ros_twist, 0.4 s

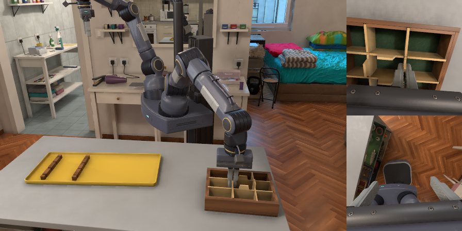R 420 -148 464, 0 0 -100, 0 -100 0, 110. L 89 772 53, 0 0 -100, 87 -49 0, 3. Base. Camera 551 1450 634, -32 -86 -38, -93 36 -2

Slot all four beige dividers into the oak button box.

right_twist: {linear: {x: 0.000, y: 0.000, z: 0.000}, angular: {x: 0.00, y: 0.00, z: 0.00}}
right_gripper: {position: 0.110}
left_twist: {linear: {x: 0.000, y: 0.001, z: -0.013}, angular: {x: 0.00, y: 0.00, z: 0.00}}
left_gripper: {position: 0.024}
cmd_vel: {linear: {x: 0.000, y: 0.000}, angular: {z: 0.000}}
